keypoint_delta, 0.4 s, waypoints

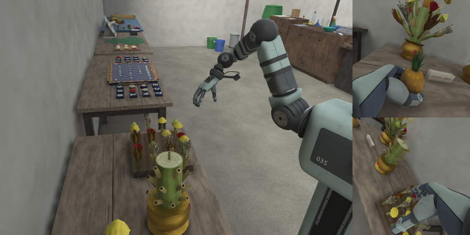R 149 467 1016, 0 100 0, -85 0 -53, 81, tips 13 -10 103, 18 89 104, 3 90 105, -11 90 102. L 202 781 250, -40 37 84, 90 1 43, 46, tips 13 -15 104, 17 -79 107, 4 -70 105, -10 -73 102. Base. Camera 1513, 1 47 88, 100 -3 0

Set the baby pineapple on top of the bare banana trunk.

R501500499499499501499499501 L500499501481502489518502506t500483496i500511500m500515498r500503500
